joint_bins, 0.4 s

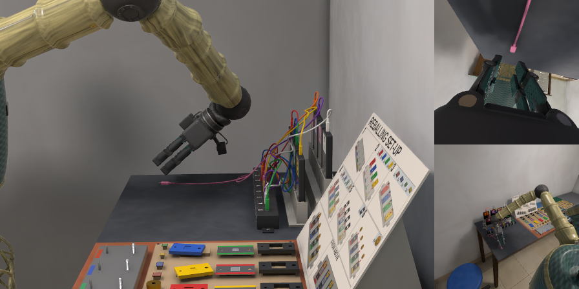R joints 118 36 38 104 -23 -75 54, 577 -154 60, -68 32 -66, -42 -91 0, 30. Torso joints 562. Base. Camera 284 -1889 521, 23 94 -23, 97 -24 -3

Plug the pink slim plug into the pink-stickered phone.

111 122 132 112 138 102 111 45 128 128 128 128
